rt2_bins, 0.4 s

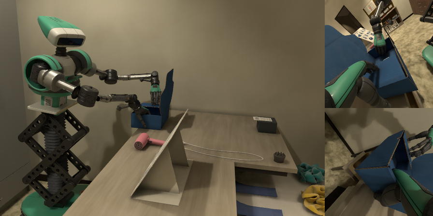R 536 119 821, 46 -11 -88, -1 99 -13, 5, tips 14 36 124, 20 56 124, 4 55 125, -12 55 121, -27 54 109. L 522 390 901, 6 -17 -98, -22 96 -18, 96, tips 15 12 123, 21 -99 126, 4 -106 125, -13 -107 121, -28 -103 103. Base. Camera 985 -1706 1462, -18 95 -27, 98 19 3

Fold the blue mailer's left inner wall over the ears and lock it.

0 128 128 128 128 128 128 255 128 128 128 128 128 128 128 128 128 128 128 128 128 128 128 147 131 102 188 75 105 0 128 128 128 127 128 128 128 128 128 128 128 128 128 128 128 128 128 128
